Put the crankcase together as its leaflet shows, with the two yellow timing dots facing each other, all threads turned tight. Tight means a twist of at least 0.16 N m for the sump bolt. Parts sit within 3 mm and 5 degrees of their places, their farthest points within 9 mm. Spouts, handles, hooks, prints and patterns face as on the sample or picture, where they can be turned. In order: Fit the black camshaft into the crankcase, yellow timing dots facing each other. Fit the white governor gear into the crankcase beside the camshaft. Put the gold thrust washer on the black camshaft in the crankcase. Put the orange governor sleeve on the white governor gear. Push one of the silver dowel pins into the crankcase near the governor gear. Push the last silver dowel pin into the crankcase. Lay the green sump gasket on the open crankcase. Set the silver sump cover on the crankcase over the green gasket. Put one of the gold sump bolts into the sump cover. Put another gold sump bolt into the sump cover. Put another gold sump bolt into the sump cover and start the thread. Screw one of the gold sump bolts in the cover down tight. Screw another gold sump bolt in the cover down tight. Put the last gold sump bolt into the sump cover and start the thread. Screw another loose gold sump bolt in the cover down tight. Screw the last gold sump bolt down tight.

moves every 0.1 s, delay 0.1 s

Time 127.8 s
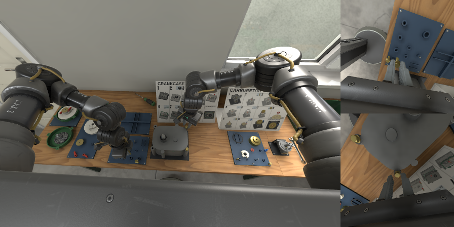C556 R525657334500600500420500559021e578560328 L451661299499600500492500600012e406568329 E503556

L533487507500481500500
L533487506499481500500
L533488506499481499500
L533489506500481499500
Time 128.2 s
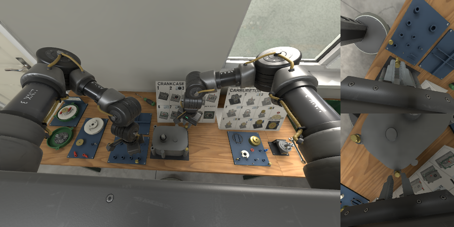C556 R525657334500600500420500559021e578560328 L465655302500600500466500594012e421561334 E503556

L530490506500482500500
L526493505500485500500
L519498503500489500500
L509504502
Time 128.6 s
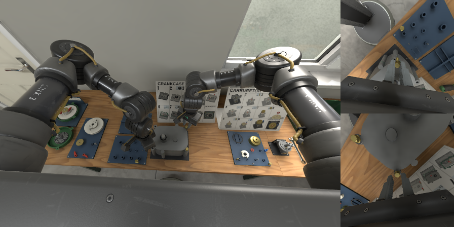C556 R525657334500600500420500559021e578560328 L477652304500600500444500583012e432559335 E503556

L502505501500498500500
L499503500
hold
hold
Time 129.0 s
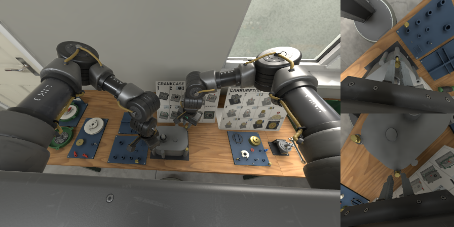C556 R525657334500600500420500559021e579560328 L478654304500600500442500581012e433560335 E503556

hold
R500501500 L501501500
R500504500500499500500 L500502500
R500506500 L500503500
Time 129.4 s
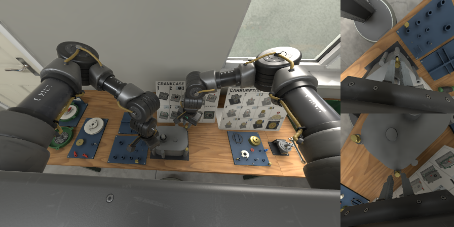C556 R525657334500600500420500560021e578560328 L478654304500600500442500581012e432560335 E503556

R500506500500499500500 L500502500
R500505500500498500500 L500502499
R500505499 L500503499
R500506499 L500504500
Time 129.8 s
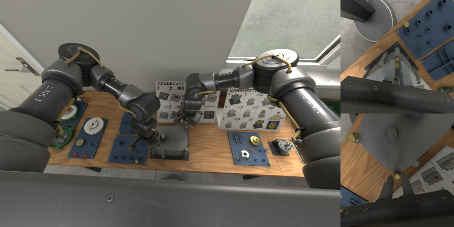C556 R525660334500600500418500557021e578562327 L478655304500600499442500581012e432562335 E503556

R500506500 L500505500
R500505500 L500505500
L500505500
L500505500
